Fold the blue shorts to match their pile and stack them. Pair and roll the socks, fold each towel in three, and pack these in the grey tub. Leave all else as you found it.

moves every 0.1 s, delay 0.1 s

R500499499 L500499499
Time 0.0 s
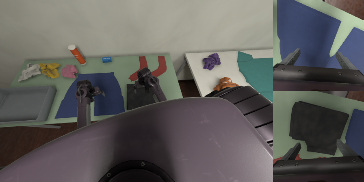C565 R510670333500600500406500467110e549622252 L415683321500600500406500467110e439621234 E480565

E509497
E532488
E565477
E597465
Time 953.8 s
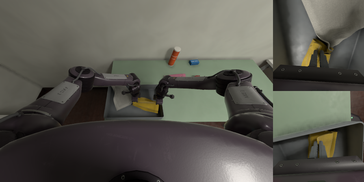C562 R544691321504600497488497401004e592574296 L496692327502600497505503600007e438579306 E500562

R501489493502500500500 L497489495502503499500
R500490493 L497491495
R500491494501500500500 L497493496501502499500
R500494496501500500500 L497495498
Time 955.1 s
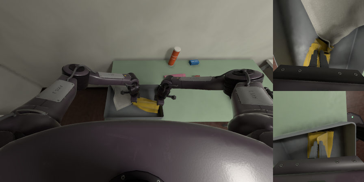C562 R544687320503600500488500401004e596572295 L495690327503600498509501600007e436578306 E500562

R499504506e491500506 L502512505499499501500
R499504505499500500500 L502512505498499501500
R498504505 L502511505498499501500
R498504505499500500500 L502511505499500501500
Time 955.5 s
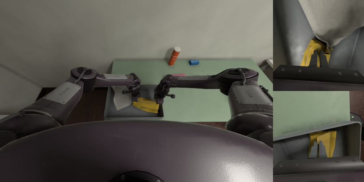C562 R544690323503600498487498401004e593573296 L496696329501600496507504600007e443581305 E500562

R498503506 L502512505499500501500
R498503505 L502511505499499501500
R498503503499500500500 L501508503499499501500
R499502502 L501505502
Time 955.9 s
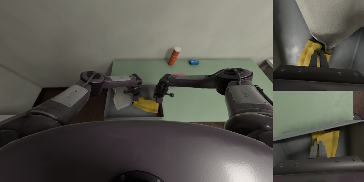C562 R544692325503600496488497401004e590574297 L497701332499600494506506600007e450585302 E500562

R499500501
L499500499
hold
R499499499
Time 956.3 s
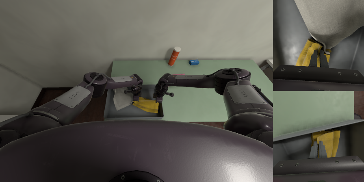C562 R544692326503600496488497401004e590574298 L498702332499600494506506600007e452585302 E500562

hold
hold
L499499498500500500523
hold
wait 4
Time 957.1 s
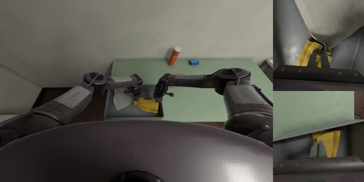C562 R544692326503600496488497401004e590574298 L498702332499600494506506600027e452585302 E500562

L499499499
hold
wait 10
L498499498
hold
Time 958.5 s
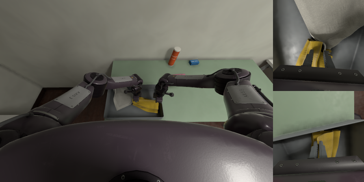C562 R544692326503600496488497401004e590574298 L498702332499600494506506600030e451585302 E500562

hold
hold
L498500499
L498502498
L497504498
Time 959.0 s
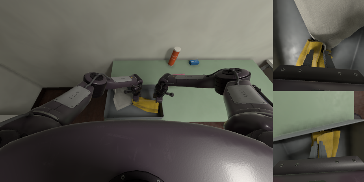C562 R544692326503600496488497401004e590574298 L497703332499600494506506600030e451586302 E500562

L497504498499500499500
L497503498
L497502498
hold
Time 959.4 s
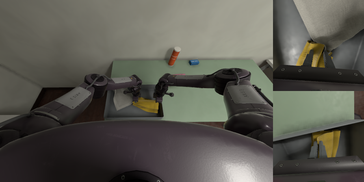C562 R544692326503600496488497401004e590574298 L496704332500600493506507600030e452587301 E500562

hold
hold
L499500499500499500490
L499500499500499500490
L499499498500500500490
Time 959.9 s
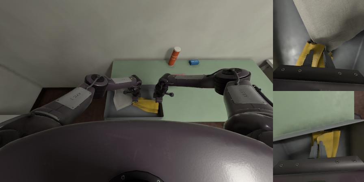C562 R544692326503600496488497401004e590574298 L496705332500600493505507600030e452587301 E500562

hold
L498499498500500500490
L499499498500500500490
L499499499500500500490
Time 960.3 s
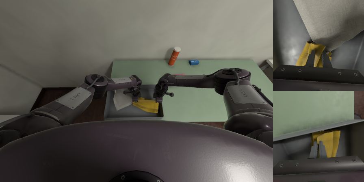C562 R544692326503600496488497401004e590574298 L496705332500600492505508600012e452587301 E500562

L499499499500500500494
L499499498501500500495
L499499498501500500495
hold
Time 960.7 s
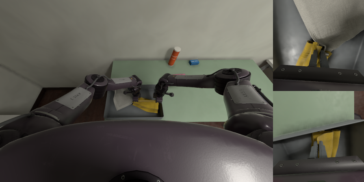C562 R544692326503600496488497401004e590574298 L496705332500600493505507600008e452587301 E500562

hold
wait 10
R499498498 L498496498
R499498497 L498493497500501499500
R499497496501500499500 L499491495501501499500
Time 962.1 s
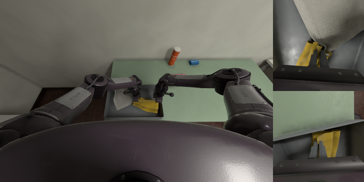C562 R544692325503600496488497401004e590574298 L496704332500600493505507600008e450586302 E500562

R499496495 L499489494502501499500
R499496495501500500500 L499488495e491491506
R499496495 L499488495501501499500
R500496495501500500500 L499487495501501499500
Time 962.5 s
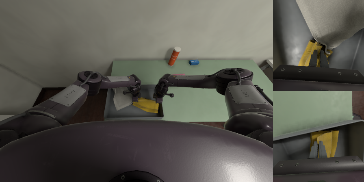C562 R544690324503600497488498401004e592573297 L496699330501600495507505600008e445582304 E500562

R500496495 L499488495501501499500
R499496495 L499488494501501499500
R498496495501500500500 L499488494501501499500
R499496495 L499488495502501499500
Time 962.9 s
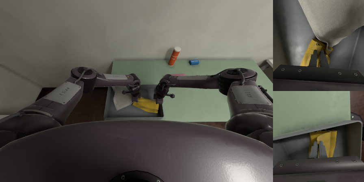C562 R544689322503600498488499401004e593572296 L496694328502600497508503600008e439579306 E500562

R500496494501500499500 L499488495
L499491495501501499500
R499498497 L499494497
hold
